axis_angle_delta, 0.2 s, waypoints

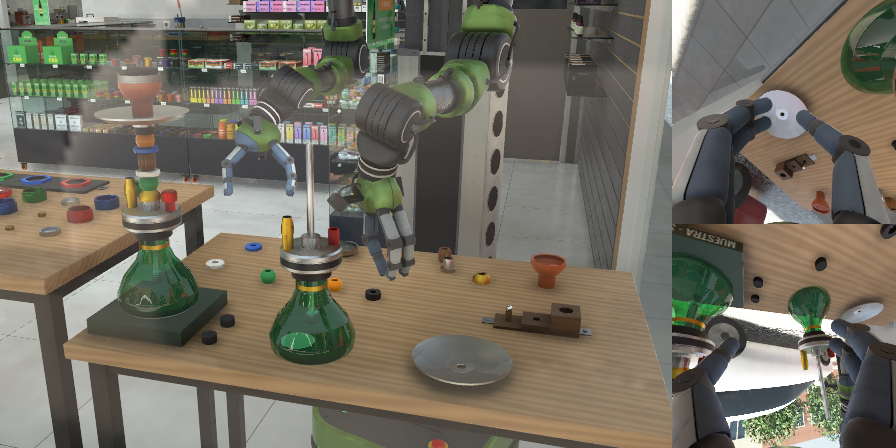R 469 -122 931, 49 41 -77, -64 77 0, 101, tips 0 -60 145, 12 58 146, -12 58 147. L 591 239 888, 8 25 -96, -48 -84 -26, 27, tips 0 22 146, 12 -21 147, -12 -21 147. Base. Camera 1451 727 1277, -79 -54 -31, -56 83 0

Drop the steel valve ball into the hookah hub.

right position: 0.0 0.0 0.0; gripper: 10.1; thumb: 0.0 0.0 0.0; index: 0.0 0.0 0.0; middle: 0.0 0.0 0.0
left position: -4.4 1.6 -2.5; rotation: 0.00 0.10 -0.99 16.1; gripper: 2.7; thumb: 0.0 0.1 0.0; index: 0.0 0.0 0.0; middle: 0.0 0.0 0.0
base: 0.0 0.0 0.0
